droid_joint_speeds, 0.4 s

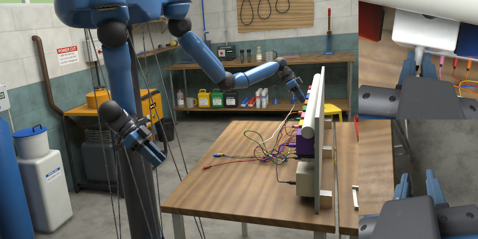R joints 52 -9 129 40 -99 -56, 392 -387 252, 65 20 -73, 30 -95 0, 28. L joints 53 30 75 19 -80 -38, 506 668 210, 49 13 -86, 25 -97 0, 14. Torso joints 841. Base. Camera 1128 -1192 681, -60 76 -27, 80 59 -10

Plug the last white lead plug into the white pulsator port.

[-0.01, 0.00, 0.01, 0.00, 0.00, 0.00, 0.70, 0.00, 0.00, 0.01, -0.01, -0.02, 0.01, 0.64, 0.000, 0.000, 0.000, 0.000]
